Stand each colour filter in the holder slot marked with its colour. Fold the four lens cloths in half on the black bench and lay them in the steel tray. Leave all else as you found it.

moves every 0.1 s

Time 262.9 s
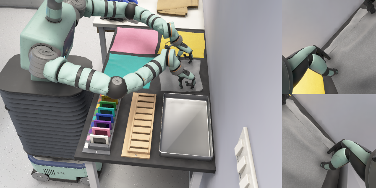C544 R554741509500600500600500490020t513518605i513565606m505537562e475697461 L557741559499600500400499510023t513485605i512435605m505463562e485699618

Rt500505500 Lt501487497i501511498m500500497
Rt500506500 Li501509499
Rt500504499i500496499 Lt501490498i501506499m500500497
Rt501509498i501492499m500500499 L499501500t500493499i500504500m500500497
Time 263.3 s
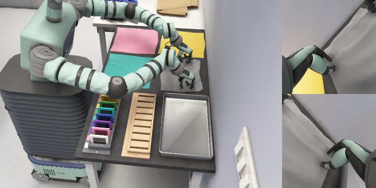C544 R554741509500600500600500490019t512518605i513562605m505537562e475696461 L557741559500600500400500510007t514474603i514445604m505463559e485700618

Rt501513497i501488498m500500497 Lt500494499i500504499
L499501499i500505499m500500497
Rt501511498i501493499m500500497 Lt500496499i501506499
Rt500508498i500495499m500500497 L499501500t500497500m500500498
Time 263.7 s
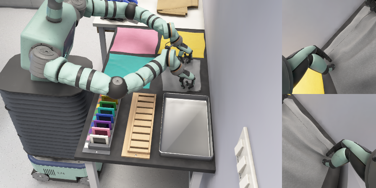C544 R554741509500600500600500490003t513529603i514553604m505537559e475697461 L557741559500600500400500509001t514469602i513446604m505463555e485700618

Rt500506499 Lm500500498
R499501500t500504499i500495499m500500497 Lt500498500i501505499
Lt500498500i500506499m500499498
Rt500503500i501495499m500500498
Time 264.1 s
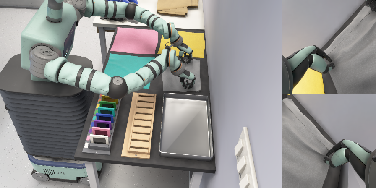C544 R555741509500600500600500490000t513534602i513551604m506537556e475697461 L557741559500600500400500509000t514466602i513447604m505463553e485700618

Ri501495499m500500498 Lt500498500
R498502499t500502500i501495499m500500498 L498502500i501506499
Rt500502500i501494499m500501498 Lt500498500
Li501506499
Rt500502499 Lt500498499i501507498
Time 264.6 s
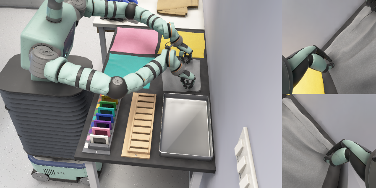C544 R555741509501600500600499490000t514536602i514550604m506538553e475697461 L557741559500600500400500509000t514464602i513448604m505462553e485700618

R497502500t500503499i500493498 L497501500t500498499
hold
Ri501493498 L498501500i501506499
R498501499
hold
L498502500
R498502500 Lt500498500
L498501500
Li501506498
hold
